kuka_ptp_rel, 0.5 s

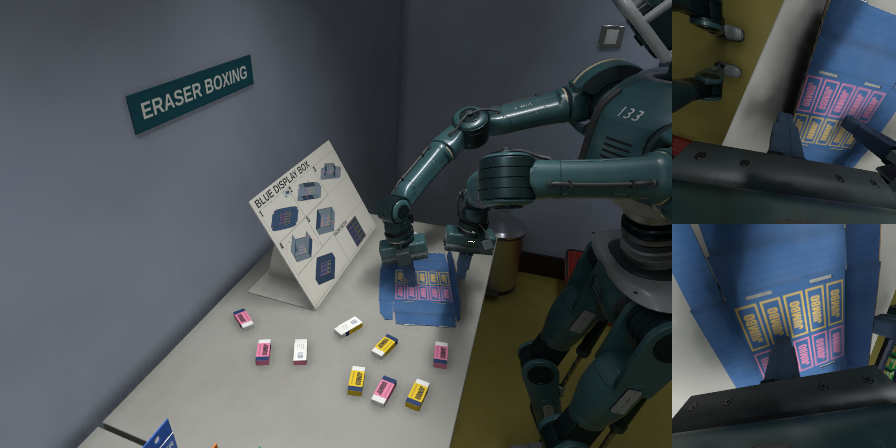R joints 78 1 -114 51 108 -73 -44, 481 -21 14, -25 1 -97, -97 0 25, 0. L joints 90 4 -122 99 79 -60 10, 362 -23 43, 8 1 -100, 100 0 8, 0. Torso joints 484. Base. Camera 539 937 728, 12 -86 -50, -99 -12 -3

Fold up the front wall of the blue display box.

R: PTP_REL {A1 0.07, A2 0.11, A3 -0.02, A4 0.30, A5 -0.05, A6 0.09, A7 0.17}
R: GRIP(0.4)
L: PTP_REL {A1 1.20, A2 -1.45, A3 -2.49, A4 0.66, A5 -6.37, A6 1.14, A7 5.38}
L: GRIP(0.3)
